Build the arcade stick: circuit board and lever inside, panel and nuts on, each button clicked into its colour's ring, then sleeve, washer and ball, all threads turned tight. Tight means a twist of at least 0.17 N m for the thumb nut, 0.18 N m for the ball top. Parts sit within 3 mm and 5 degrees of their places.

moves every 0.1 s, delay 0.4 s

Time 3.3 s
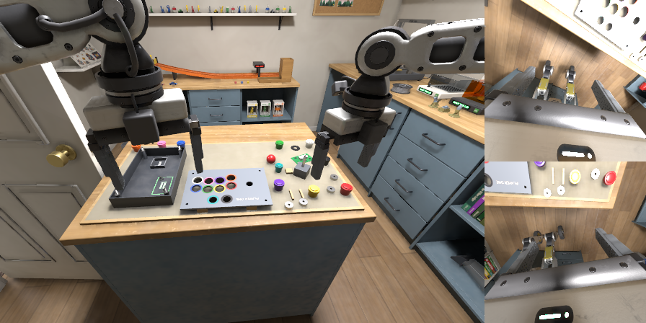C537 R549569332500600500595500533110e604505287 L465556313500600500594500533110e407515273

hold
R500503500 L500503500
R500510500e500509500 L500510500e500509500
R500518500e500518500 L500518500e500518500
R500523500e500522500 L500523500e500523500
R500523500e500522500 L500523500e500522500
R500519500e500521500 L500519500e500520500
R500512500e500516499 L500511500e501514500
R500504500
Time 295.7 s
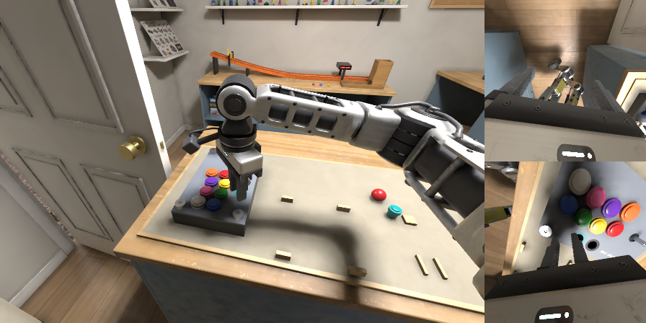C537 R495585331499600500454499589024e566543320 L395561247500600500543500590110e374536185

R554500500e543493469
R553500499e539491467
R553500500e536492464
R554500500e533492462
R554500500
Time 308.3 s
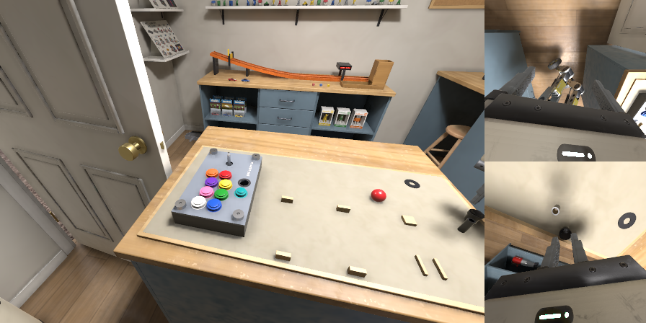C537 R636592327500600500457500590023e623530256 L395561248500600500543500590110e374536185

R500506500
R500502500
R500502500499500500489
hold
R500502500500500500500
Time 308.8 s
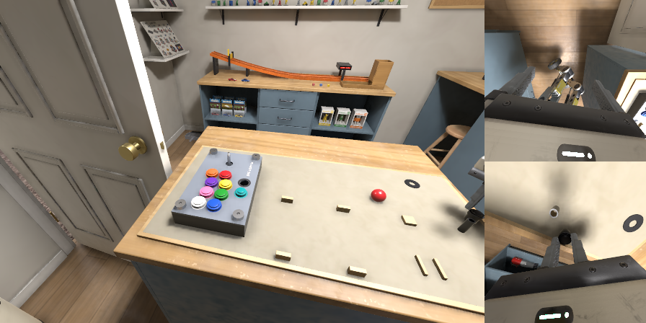C537 R636597327500600500457500590023e623530257 L395561248500600500543500590110e374536185

hold
hold
hold
R500491500
R498478500
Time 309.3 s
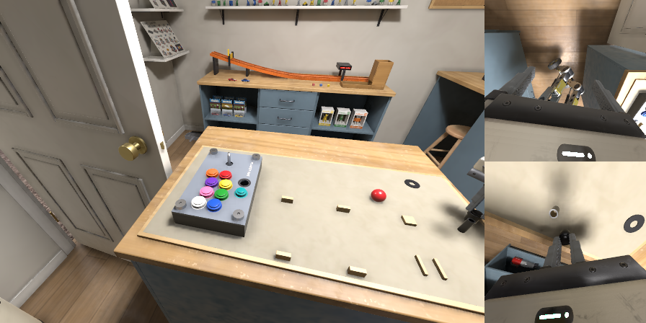C537 R636597327500600500457500590017e623531257 L395561248500600500543500590110e374536185

R489464502
R478458504
R464466506e500504503
R453480507
R448491508
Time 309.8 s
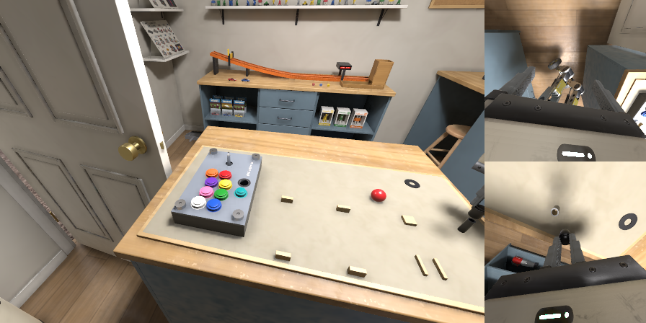C537 R635591327500600500457500590017e623530257 L395561247500600500543500590110e374536185

R446498508
R445500509500501501500
R445500509
R445500508
R445501508
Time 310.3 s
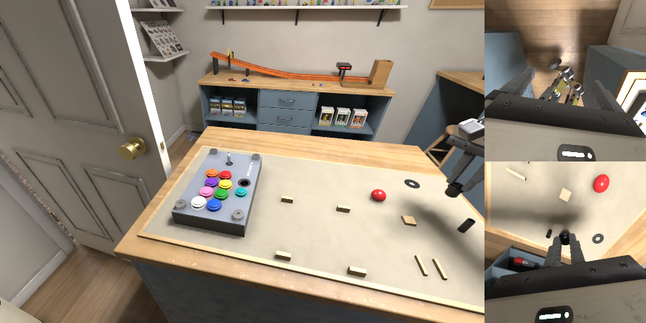C537 R613578331501600500457500590017e623531259 L395561248500600500543500590110e374536185

R446501509500501500500
R446500509
R446500508
R445500509
R445500509
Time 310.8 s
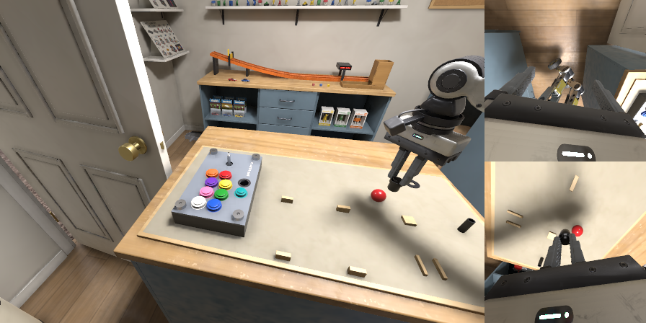C537 R583579336500600500458500591017e620534272 L395561248500600500543500590110e374536185

R446500509500501501500
R446500508
R446500508
R446500509e461501532
R445500509
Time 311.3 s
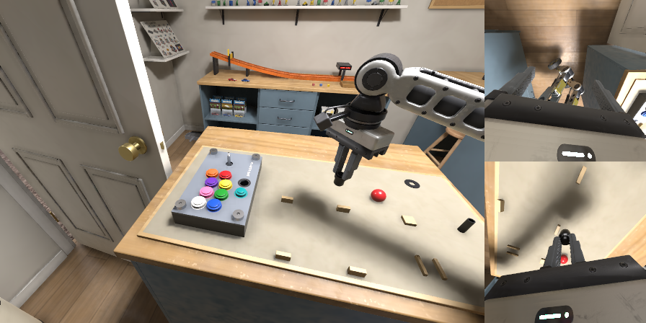C537 R553579341500600500459500591017e608539293 L395561247500600500543500590110e374536185

R445500508500501500500
R446500508
R448500508e456492518
R453501507e462487513
R468505505e472495508
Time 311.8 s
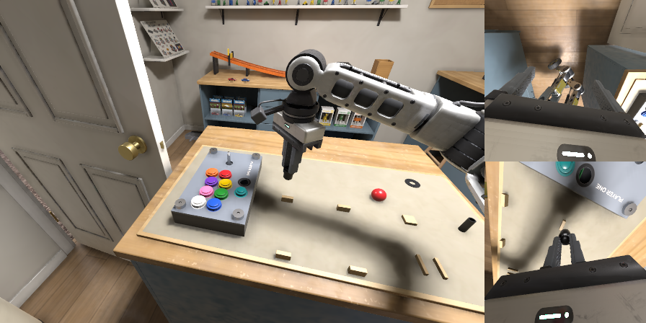C537 R523578345500600500460500592017e588541312 L395561247500600500543500590110e374536185

R484509503
R495508501
R499504500
hold
hold
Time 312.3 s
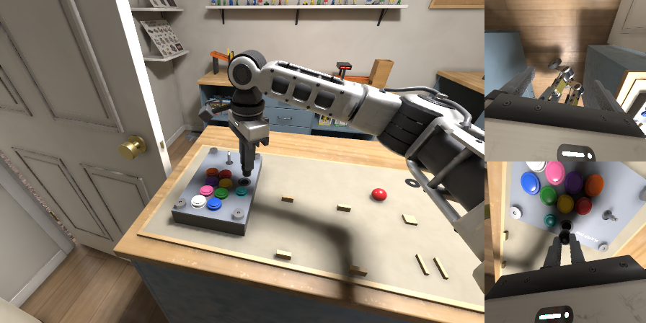C537 R500579349500600500460501592017e566538321 L395560247500600500543500590110e374536185

hold
R500506500
R500513500
R500517500
R500517500
R500514500
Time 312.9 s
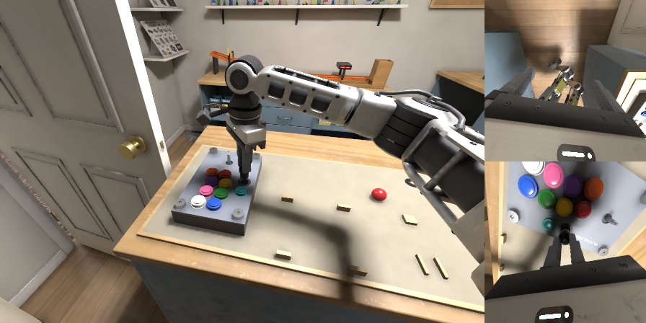C537 R499581349500600500460500592017e564539321 L395560248500600500543500590110e374536185

R500510500
R500505500
hold
R500501500
hold
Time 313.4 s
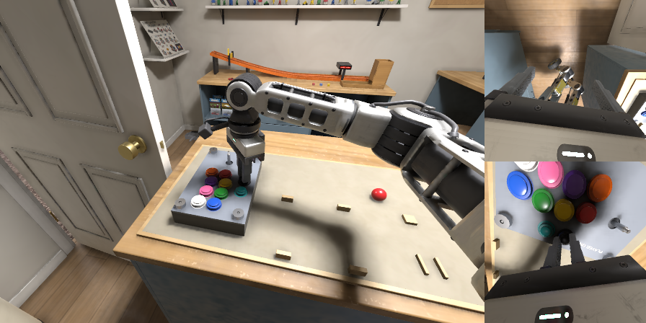C537 R499589349500600500460500592017e565543321 L395560248500600500543500590110e374536185

R500502500
R500506500
R500510500
R500514500
R500517500
R500517500
R500518500
hold
R500517500
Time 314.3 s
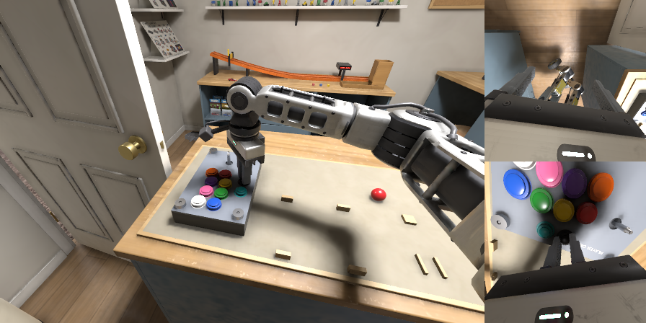C536 R499590350500600500460500592017e565544321 L395560248500600501543500590110e374536186

R500512500
R500506500
R500503500
R500500500
R499499500
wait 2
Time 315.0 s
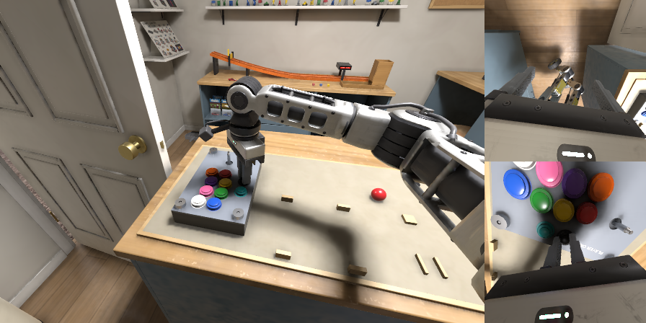C537 R499590350500600500460500592017e565544321 L395560248500600500543500590110e374536186

R500499500500500500510
R500499500500500500507
hold
R500500500
hold
hold
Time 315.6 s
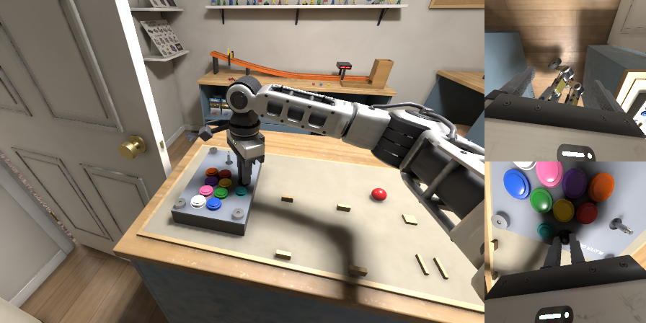C537 R499590349500600500460500592017e565544321 L395560248500600500543500590110e374536185

R503491499500500500504
R510483498
R527486494
R544495490e542497487
R552500488e550496481
R553501488
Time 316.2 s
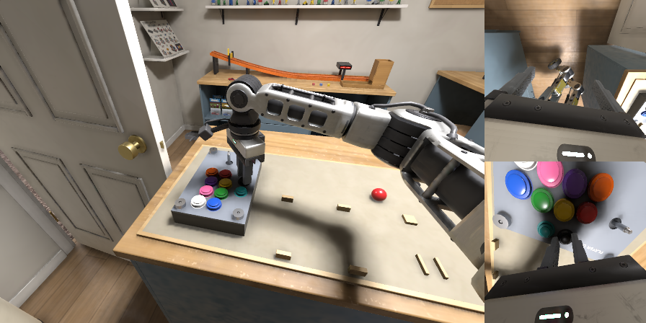C537 R500588349500600500460500592024e565543320 L395560247500600500543500590110e374536185

R552501488
R552500489
R552500489
R552500488
R552500488
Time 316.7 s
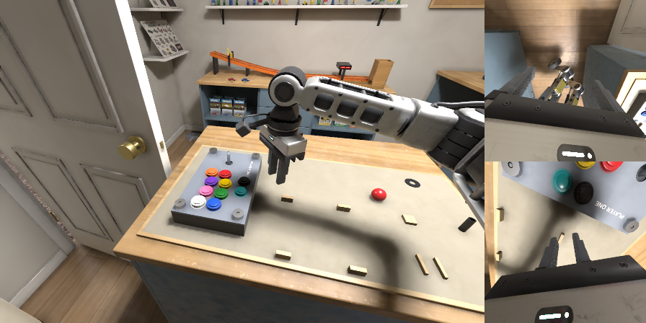C537 R522585344500600500460500592028e586541313 L395560247500600500543500590110e374536185

R552500489
R552500489
R552500488
R552500488
R552500489
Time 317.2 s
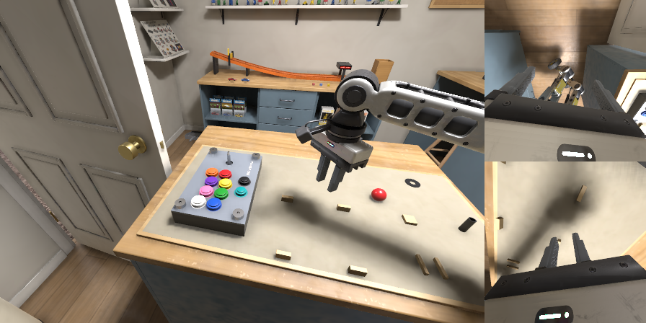C537 R550585338500600500460500592028e607539294 L395560248500600500543500590110e374536185

R552500489
R552500488
R552500488
R552500488e505496470
R553500489
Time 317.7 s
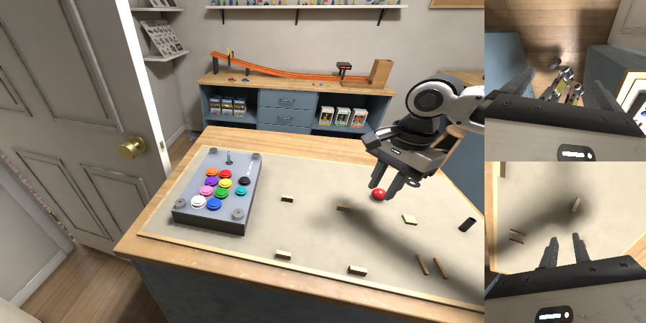C537 R576585332500600500460500592028e620534272 L395560248500600500543500590110e374536185

R552501489
R549505489
R542508491
R526512494
R511513497
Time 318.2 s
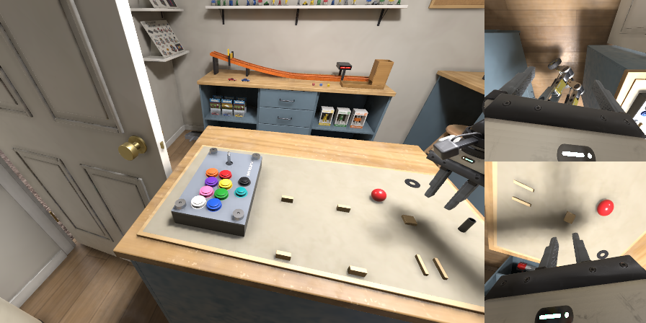C537 R604585325500600500460500592028e623530254 L395561248500600500543500590110e374536185

R502509500
R500504501
hold
hold
hold
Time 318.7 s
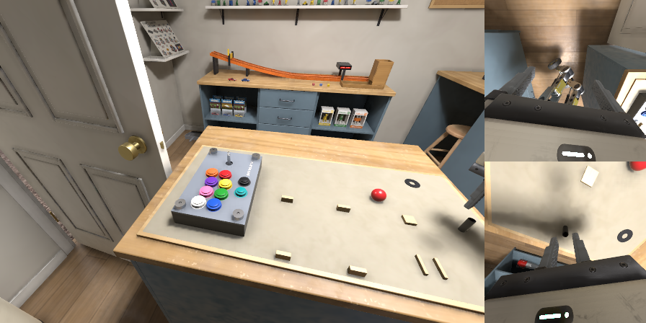C537 R625589320500600500460500592028e623529248 L395561247500600500543500590110e374536185

R500506500
R500513500
R500518500
R500518500
R500514500
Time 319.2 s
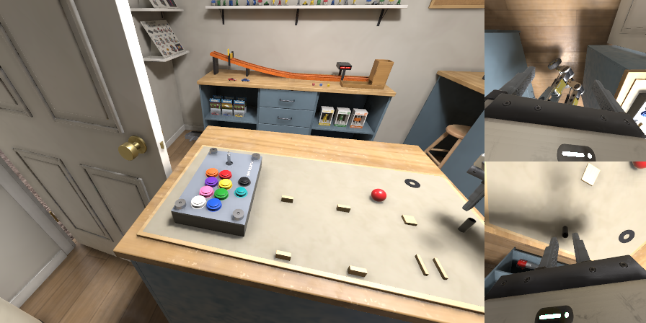C537 R625591321500600500460500592028e623529249 L395561248500600500543500590110e374536185

R500509500
R500504500
hold
hold
R500500500500500500481
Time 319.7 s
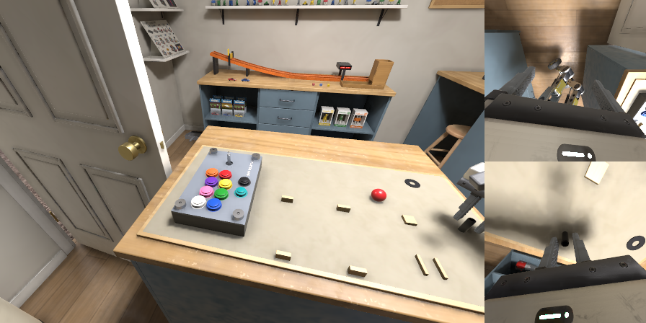C537 R625599321500600500460500592028e623529250 L395561248500600500543500590110e374536185

hold
hold
hold
hold
hold
R500488500
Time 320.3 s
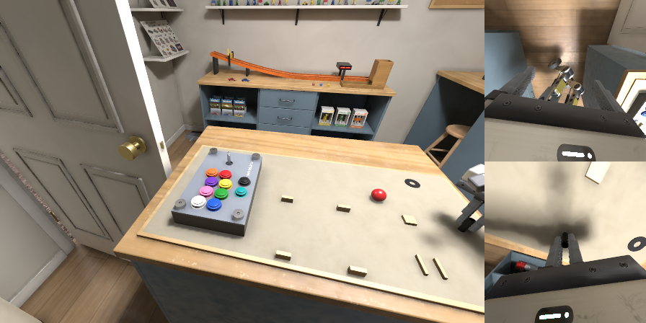C537 R625600321500600500460500592013e623529250 L395561248500600500543500590110e374536185

R499475500e500501496
R496461501e500501496
R491452503e500500501
R480452507e500501509
R468460512
R458473516
R451485518
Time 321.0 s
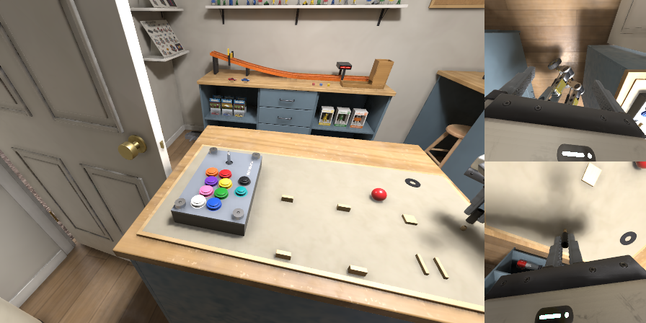C537 R625589321500600500460500592012e623529249 L395560247500600500543500590110e374536185

R448494519
R447498519
R447500518
R447501519
R447501519
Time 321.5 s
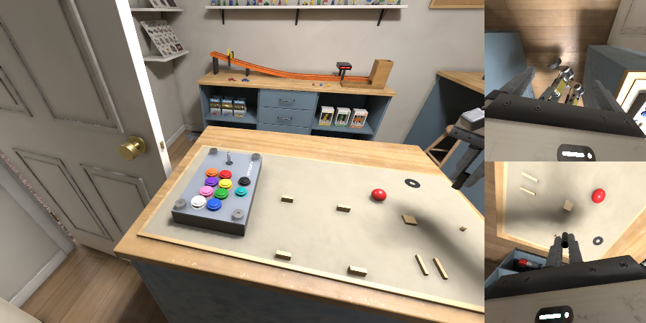C537 R607571328500600500460500592012e623531259 L395561248500600500543500590110e374536185

R448500519
R448500519
R447500519e472506541
R447500519e468504539
R448500519e465503537
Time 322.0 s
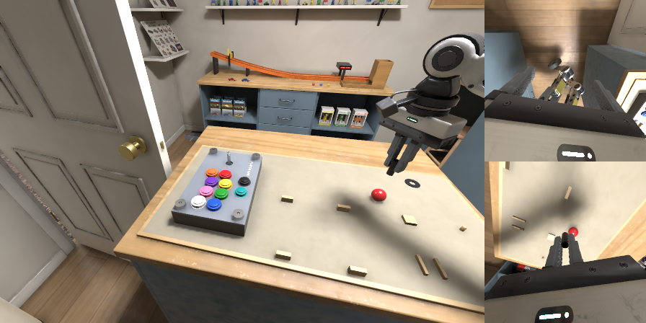C537 R578571338500600500460500592012e616535280 L395561248500600500543500590110e374536185

R448500519e462503534
R447500519e462496530
R447500518e460491527
R448500518e458488523 Le500501500
R448500519e456489520
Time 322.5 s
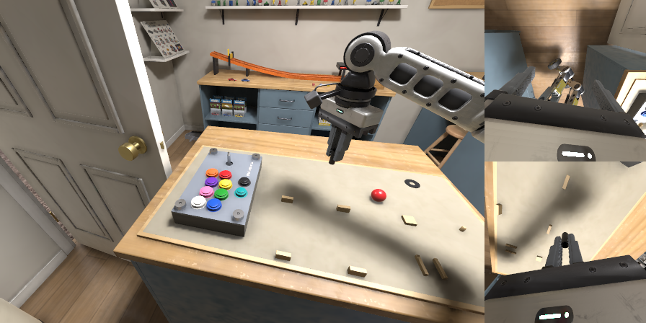C537 R549571348500600499460501592012e600539303 L395561248500600500543500590110e374536185

R448500519e453492517
R447500519
R447500519
R449500518
R455501516
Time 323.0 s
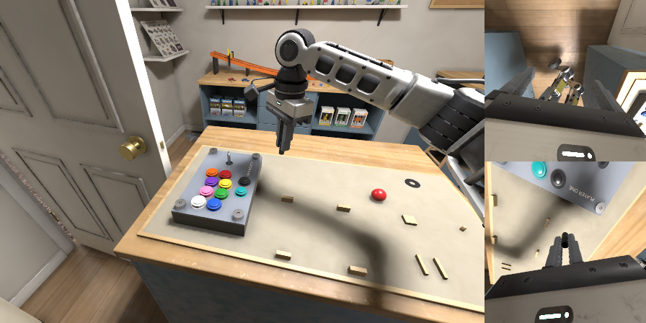C537 R523571358500600499460501592012e576534317 L395561247500600500543500590110e374536185

R469506512
R484510507
R495508503
R500503501
R500501500
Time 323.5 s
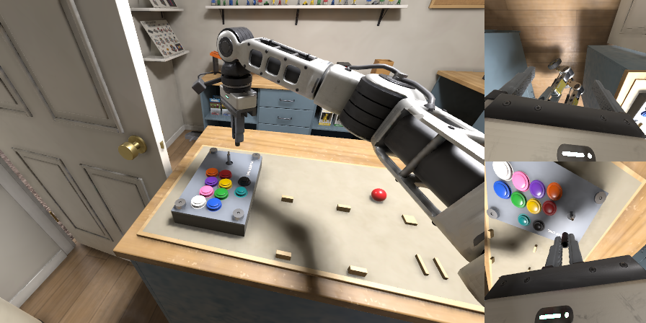C537 R493571368500600499460501592012e546531322 L395560248500600500543500590110e374536185

hold
hold
hold
R500508500
R500516501
R501521501
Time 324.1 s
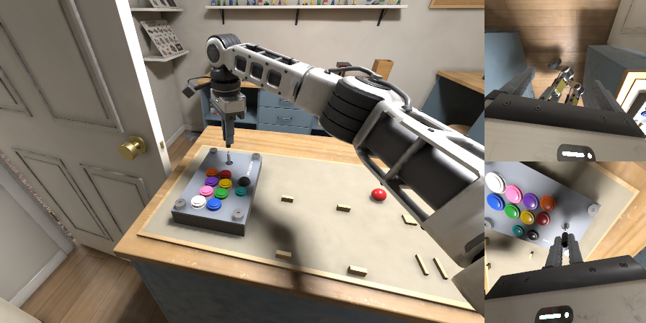C537 R489574370500600500460500592012e541532322 L395560248500600500543500590110e374536185

R501522501
R500523500
R500522500
R500518500
R500512500
